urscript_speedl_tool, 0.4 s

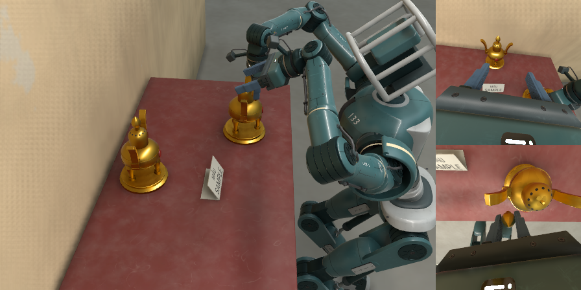R 125 805 1237, 1 100 0, -13 0 99, 26. L 72 623 1019, -82 51 28, 30 -4 95, 78. Base. Camera 1021, 0 64 77, 100 0 0

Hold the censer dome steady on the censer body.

speedl(in_tool([0.039, 0.138, -0.102, -0.01, -0.03, 0.00]), a=5) # right
rq_move(255) # right
speedl(in_tool([-0.016, 0.246, 0.009, -0.15, 0.45, 0.08]), a=5) # left
rq_move(74) # left
set_base([0.000, 0.000, 0.000])
